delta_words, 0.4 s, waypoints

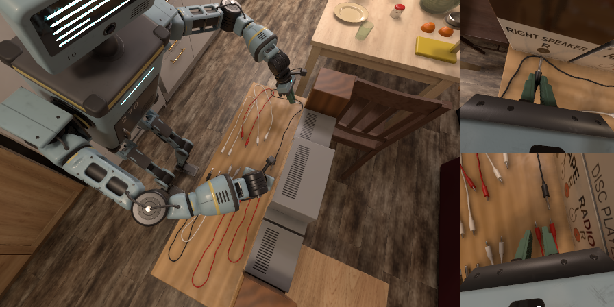R 104 805 295, 19 87 45, 91 1 -41, 21. L 286 802 683, 46 86 -21, -42 0 -91, 12. Base. Camera 844, -2 90 44, 100 2 0

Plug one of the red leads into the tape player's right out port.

R right 0 L right 12 up 2 near 6 close 12 B500499500
